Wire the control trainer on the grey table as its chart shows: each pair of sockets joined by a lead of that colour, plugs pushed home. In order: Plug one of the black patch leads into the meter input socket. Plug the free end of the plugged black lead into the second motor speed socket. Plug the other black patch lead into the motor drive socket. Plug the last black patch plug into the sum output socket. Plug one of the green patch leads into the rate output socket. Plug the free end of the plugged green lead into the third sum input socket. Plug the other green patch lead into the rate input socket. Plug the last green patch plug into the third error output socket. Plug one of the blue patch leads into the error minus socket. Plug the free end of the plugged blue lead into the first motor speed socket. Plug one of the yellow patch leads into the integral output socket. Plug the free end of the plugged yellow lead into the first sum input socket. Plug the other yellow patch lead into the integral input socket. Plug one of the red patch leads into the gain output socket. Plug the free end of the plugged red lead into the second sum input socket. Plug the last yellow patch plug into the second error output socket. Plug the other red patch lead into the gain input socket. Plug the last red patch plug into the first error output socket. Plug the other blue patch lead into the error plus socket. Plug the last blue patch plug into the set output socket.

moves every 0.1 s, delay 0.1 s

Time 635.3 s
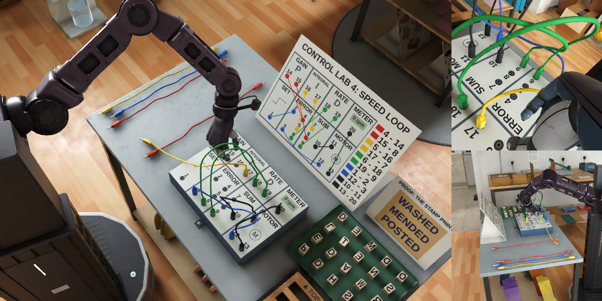C557 R501757421530596499444516419013t513521605i513558605m505536562r492534555l482532550e449677462

R444493523519491521500
R443499525517492522500
R442503526515492522500
R442507526514492523500
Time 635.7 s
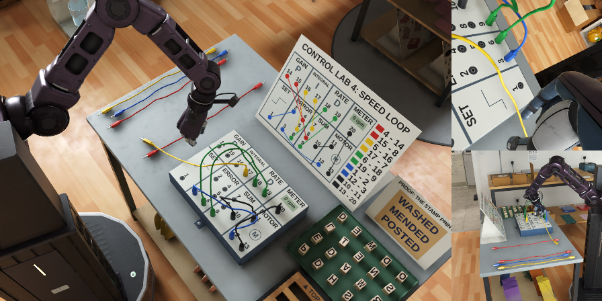C557 R478754432501596528449524417013t513521605i513558605m505536562r492534555l482532550e442660453

R444511525513493524500e506499487
R449517524511493527500e518513493
R455524522508493529500
R466531518504494529500
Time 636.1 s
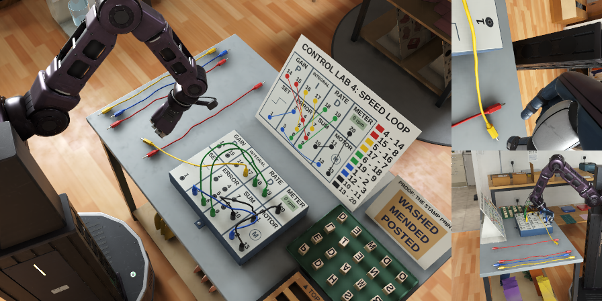C557 R455759443466584543450522416013t513521605i513558605m505536562r492534555l482532550e443659447

R475534514500495527500
R485529508498497520500
R492519504498498511500
R496509501499499505500
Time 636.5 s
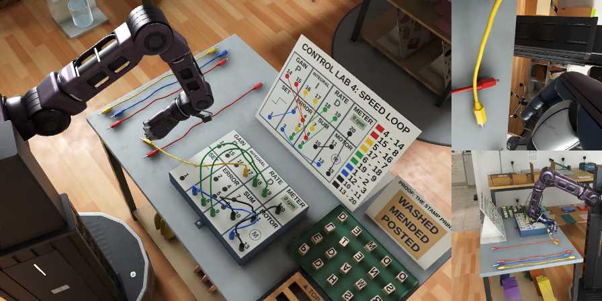C557 R446771448438567540450506414013t513521605i513558605m505536562r492534555l482532550e456676448

hold
R499501500
hold
hold
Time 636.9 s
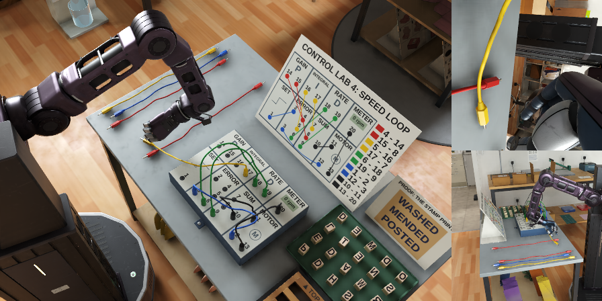C557 R445773448435565540451504413013t513521605i513558605m505536562r492534555l482532550e458680449

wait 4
R499502500501501497500t500503499i500497499
R497505500502503494500t500510498i501491498m500500498r500500499l500501498
R495512499502505494500t500504499i500496499m500501500r499500500l500500499
R494519498502507496500t501509498i501492498m500500499r500500498l500500499
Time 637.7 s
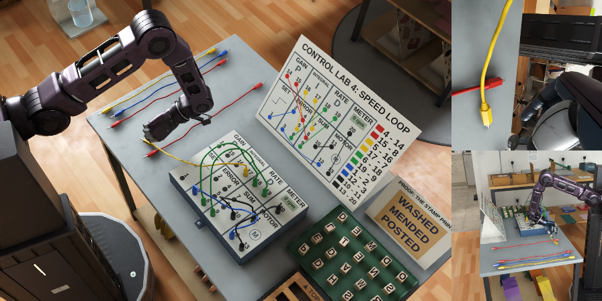C557 R445774448439567542449507414008t513525604i513554604m505536562r492534555l482533550e458679449

R495524499500507501500t499496501i499504501m500500501r500500501l500500501
R497524500499506505500t499495502
R498520500499503506500
R499515500499501505500
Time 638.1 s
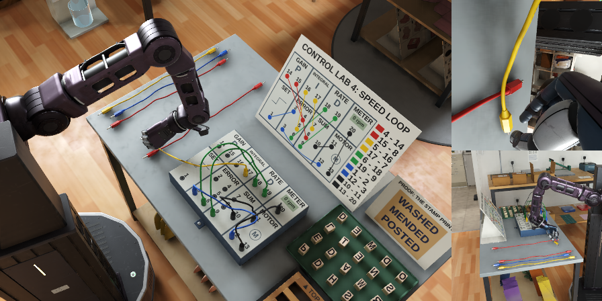C557 R443784448442566548441506420008t512525604i513554605m505537562r492534556l482533550e462689448

R499509500
R499505500
R499502500
R499502500
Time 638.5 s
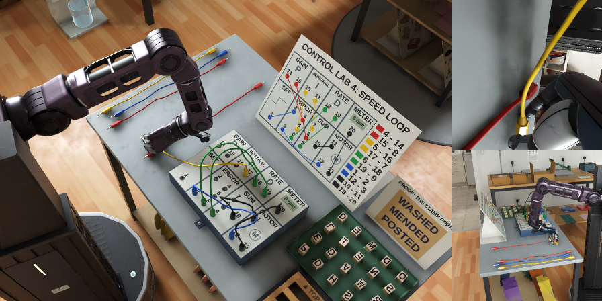C557 R443787448440564548440504420010t512523605i513555605m505537562r492534556l482533550e463692448

Ri500501501
hold
hold
R499501501i500502501
Rt501507499i501496500
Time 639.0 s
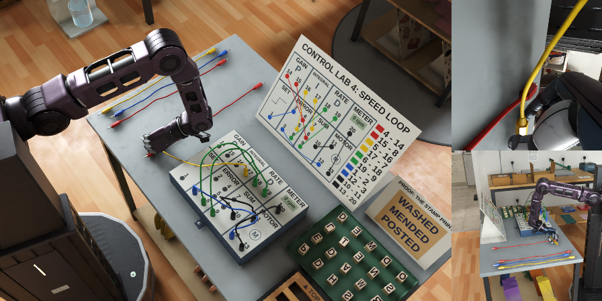C557 R443787448440564548440503420010t512523605i513554605m505537562r492534556l482533550e463693448

Ri501495500
R498501500t500506500i501494500
Rt500504500i501493500
Rt500501500i501496499
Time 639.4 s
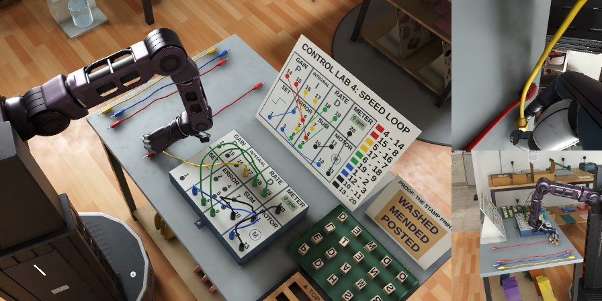C557 R443787447440564547440503420004t513529605i513553606m505537562r492534556l482533550e463692448

R499501502t501506498i502491497m500500499r500500499l500500499
Rt501512496i502487495m500500497r500500497l500500498
Rt501513495i502485494l501500498
Rt501513495i503484494m500500497r500500497l501500498
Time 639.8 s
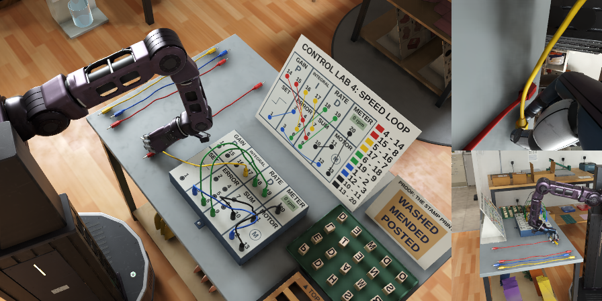C557 R443787448440564547440503420001t513530604i513551606m505537561r492534554l482533549e463692448

Rm500500497l501500498
Rr500500498
Rm500500497r500500498l500500498
hold
Rm500500498r500500498l500500498
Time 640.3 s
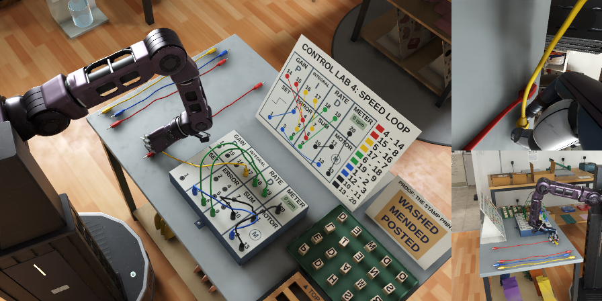C557 R443787448440564548440504420000t513531604i513551606m506537556r492533550l482533545e463692448

R499498500500500499500m500500498r500500498
R500494500500500497500
R501486498499501495500t501511496i502487496m500501498r500501499l500501499
R503478496498501492500t500507498i500492498
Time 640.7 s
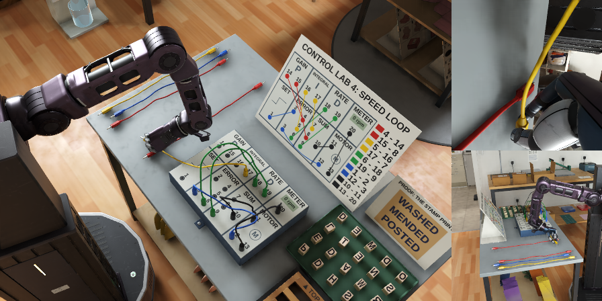C557 R444786448442566547440505420001t513530604i514550606m506537554r492533549l482533544e463691448

R506472493497501489500t500506498i500493498m500501500r500501500
R510467490495502485500m500500502r499501500
R515462486492503482500l500500501e471456505
R519459482489503480500r500501501
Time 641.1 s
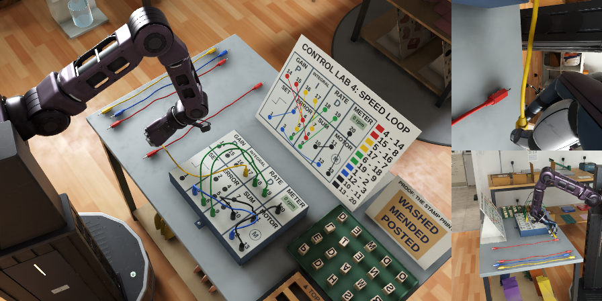C557 R448774444456578545439511421002t513530604i513551606m506538554r492535548l482534544e457676448

R524460479486504478500i501492498
R529465475484505477500t501509497i502491497
R533472472482505477500t501510497i502489497m500500499r500500499l500501499
R536479469481504478500t501511497i502488496r500501498
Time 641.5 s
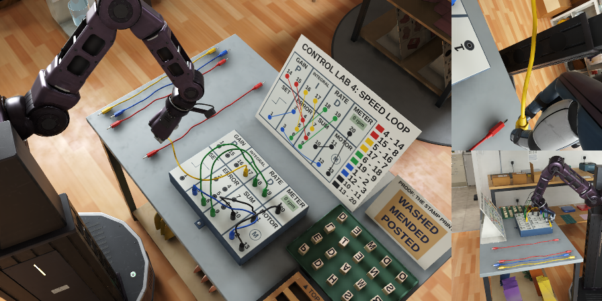C557 R459759434486595528438514422002t513530604i513551606m506538555r492535549l482534545e442660452

R539486468480504478500t501513496i502487495e492512526
R541492466480505478500t501514495i502486495m500500499l500500499e501522526
R542497465480504480500
R543502464481504481500
